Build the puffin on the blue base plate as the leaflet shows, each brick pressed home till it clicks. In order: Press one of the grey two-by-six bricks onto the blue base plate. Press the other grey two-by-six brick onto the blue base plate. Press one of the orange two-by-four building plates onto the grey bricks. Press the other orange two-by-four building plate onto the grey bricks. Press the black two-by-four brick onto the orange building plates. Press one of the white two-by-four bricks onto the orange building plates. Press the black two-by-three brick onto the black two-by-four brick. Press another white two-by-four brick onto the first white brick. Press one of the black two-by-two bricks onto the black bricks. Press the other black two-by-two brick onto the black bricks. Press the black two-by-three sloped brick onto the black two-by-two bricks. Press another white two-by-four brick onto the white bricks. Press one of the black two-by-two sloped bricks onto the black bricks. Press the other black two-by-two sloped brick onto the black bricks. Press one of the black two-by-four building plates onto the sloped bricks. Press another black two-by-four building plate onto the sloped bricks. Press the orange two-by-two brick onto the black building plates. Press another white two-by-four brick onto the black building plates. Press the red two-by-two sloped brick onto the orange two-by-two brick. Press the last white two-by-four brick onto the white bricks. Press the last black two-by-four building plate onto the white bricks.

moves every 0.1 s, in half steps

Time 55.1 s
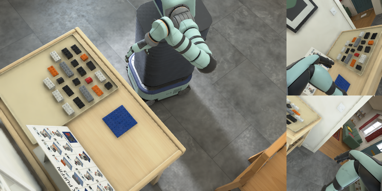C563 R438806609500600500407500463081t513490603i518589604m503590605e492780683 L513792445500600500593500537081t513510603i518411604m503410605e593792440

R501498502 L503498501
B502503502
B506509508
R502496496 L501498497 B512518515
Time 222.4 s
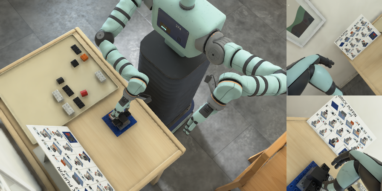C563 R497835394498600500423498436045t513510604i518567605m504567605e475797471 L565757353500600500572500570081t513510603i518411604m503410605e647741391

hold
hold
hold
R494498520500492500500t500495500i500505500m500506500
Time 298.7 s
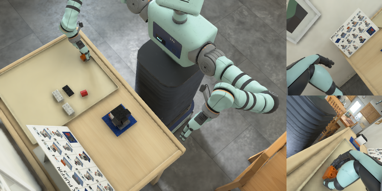C563 R445860488500600500569500427030t513516604i517559605m503560605e450789566 L565774353500600500572500570081t513510603i518411604m503410605e643770383

Rt500499500i500495500m500495500
Rt500504499i500498499m500499499
Rt501511498i500495499m500498499
R501496502t501519496i500493498m500497499
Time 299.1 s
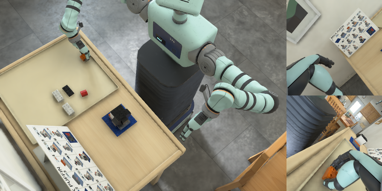C563 R445860488500600500569500427028t513517604i517557605m503558605e450789566 L565774353500600500572500570081t513510603i518411604m503410605e643770383

R501482502i500491497m500496498
R503464498500502500500t501517496i500489497m500493498
R513446483500512500500
R522438463500522500500
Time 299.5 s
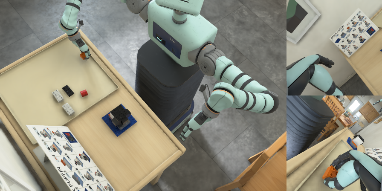C563 R446853486500600500566500424027t513518604i518557605m503558605e451785566 L565774353500600500572500570081t513510603i518411604m503410605e643770383

R532448445500530500500
R538462432499534498500
R537472430499536498500
R536476433498538501500
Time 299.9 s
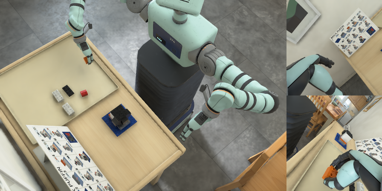C563 R453845472500600501545501411027t513518604i518557605m503558605e448785562 L565774353500600500572500570081t513510603i518411604m503410605e643770383

R537478435498538501500
R538480439497536499500
R536480440497536499500
R533480440498536501500
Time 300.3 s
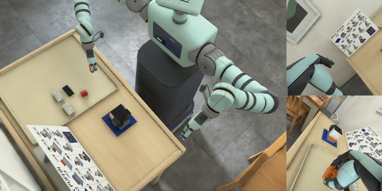C563 R461841457500600500518500402027t513518604i518557605m503558605e443789552 L565774353500600500572500570081t513510603i518411604m503410605e643770383

R533480440498536501500
R534480441498538501500
R532480442498538501500
R532480442497536499500
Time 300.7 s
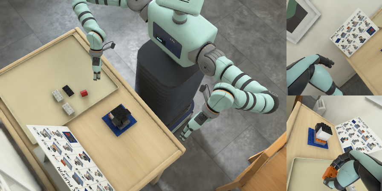C563 R468837444500600500489500401027t513518604i518557605m503558605e439793534 L565774353500600500572500570081t513510603i518411604m503410605e643770383

R534480441499536498500
R534480441500538500500
R533482440498538501500
R535484438498536501500
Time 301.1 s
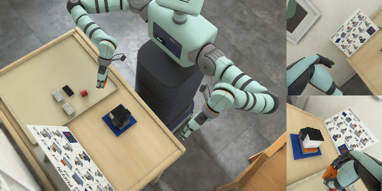C563 R475833430500600500462500408027t513518604i518557605m503558605e439793512 L565774353500600500572500570081t513510603i518411604m503410605e643770383

R538486436498536501500
R539488434500536500500
R538490429500536500500
R540492428498536501500
